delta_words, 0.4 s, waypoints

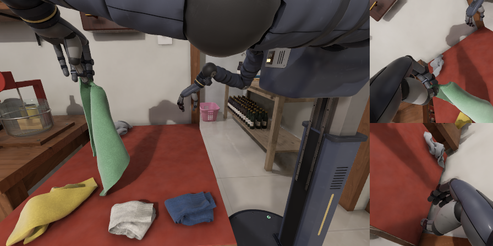R 13 242 868, 0 98 18, -100 0 -3, 40, tips 15 20 125, 21 74 126, 4 75 126, -12 75 121, -28 76 110. L -244 33 427, -2 98 20, 11 21 -97, 0, tips 16 -40 123, 21 -56 126, 4 -55 125, -12 -50 122, -28 -52 109. Base. Camera 1161, -1 35 94, 100 3 0

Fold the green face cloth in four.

R open 1t500500500i500500500m500500499l500500500 L right 0 close 1t500490497i499508497m500502499r500500500l500500500 B500500500
